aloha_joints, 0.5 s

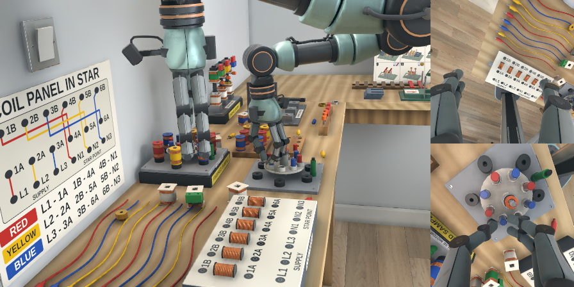R joints -2 11 89 13 -91 -126, 389 -295 868, -7 4 -100, -59 81 7, 15, tips 0 -17 145, 12 16 146, -12 15 146. L joints 39 -14 69 -11 -109 95, 599 129 1081, 0 0 -100, 0 -100 0, 126, tips 0 75 145, 12 -74 147, -12 -74 147. Torso joints 915. Base. Camera 639 792 1288, -10 -94 -32, -99 13 -5
[0.684, -0.238, 1.210, -0.194, -1.902, 1.660, 1.00, 0.000, 0.075, 0.145, 0.012, -0.074, 0.147, -0.012, -0.074, 0.147, -0.038, 0.184, 1.559, 0.221, -1.585, -2.206, 0.12, 0.000, -0.017, 0.145, 0.012, 0.016, 0.146, -0.012, 0.015, 0.146, 0.915, 0.000, 0.000, 0.000]

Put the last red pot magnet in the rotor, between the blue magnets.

[0.684, -0.239, 1.211, -0.195, -1.903, 1.661, 1.00, 0.000, 0.075, 0.145, 0.012, -0.074, 0.147, -0.012, -0.074, 0.147, -0.091, 0.381, 1.656, 0.413, -1.591, -1.974, 0.12, 0.000, -0.016, 0.145, 0.012, 0.016, 0.146, -0.012, 0.015, 0.146, 0.915, 0.000, 0.000, 0.000]
